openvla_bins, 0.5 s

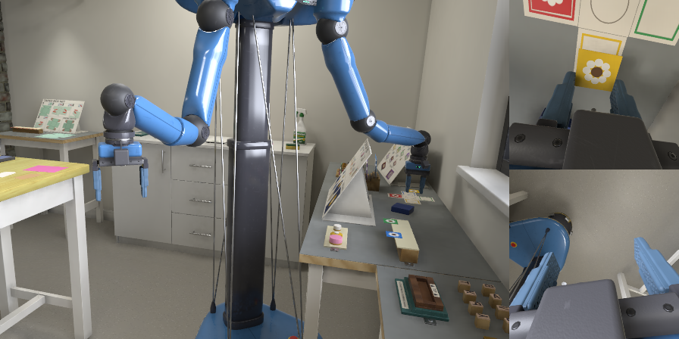R -322 57 952, -4 97 22, -92 5 -39, 94. L 694 89 1708, -4 97 22, 97 10 -24, 45. Base. Camera 1318, 4 -97 -22

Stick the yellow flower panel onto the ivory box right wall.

128 128 128 128 128 128 255 129 144 133 128 128 128 113 128 128 128
